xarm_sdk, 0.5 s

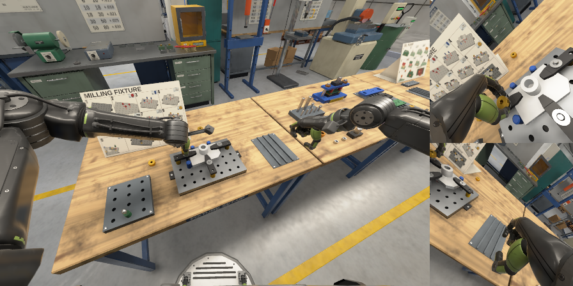R 491 -333 165, 0 0 -100, 91 42 0, 21, tips 16 21 106, 17 72 108, 6 44 74, -10 40 66, -21 39 60. L 518 115 93, -1 1 -100, -97 -25 1, 24, tips 16 -28 124, 23 -66 125, 6 -68 125, -9 -40 61, -21 -40 55. Base. Head -1 46. Camera 104 -3 570, 69 -1 -72, -2 -100 0
right.set_servo_cartesian([491.2, -332.7, 165.2, 179.7, -0.1, 114.7])
right.set_gripper_position(190)
right.move_thumb(16.4, 21.5, 106.2)
right.move_index(16.9, 72.1, 107.9)
right.move_middle(6.3, 43.8, 74.0)
right.move_ring(-9.6, 40.1, 65.7)
right.move_little(-21.4, 39.1, 59.8)
left.set_servo_cartesian([518.1, 114.7, 93.1, 179.6, 0.8, -75.5])
left.set_gripper_position(217)
left.move_thumb(16.1, -27.7, 123.9)
left.move_index(23.5, -66.4, 124.8)
left.move_middle(6.0, -68.0, 124.8)
left.move_ring(-9.5, -40.1, 61.3)
left.move_little(-20.7, -39.9, 55.3)
base.move(0.0, 0.0, 0.0)
head.move(-1.0, 46.1)

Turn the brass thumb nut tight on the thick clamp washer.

right.set_servo_cartesian([491.3, -332.8, 165.3, 179.8, -0.1, 114.7])
right.set_gripper_position(188)
right.move_thumb(16.7, 21.9, 106.9)
right.move_middle(6.4, 43.8, 74.1)
right.move_little(-21.2, 39.1, 60.0)
left.set_servo_cartesian([517.0, 116.6, 93.2, 179.4, 0.3, -125.0])
left.set_gripper_position(85)
left.move_thumb(15.3, -40.6, 120.3)
left.move_index(22.7, -59.6, 123.0)
left.move_middle(6.0, -62.3, 123.0)
left.move_ring(-9.5, -41.2, 56.6)
left.move_little(-21.1, -40.4, 52.1)
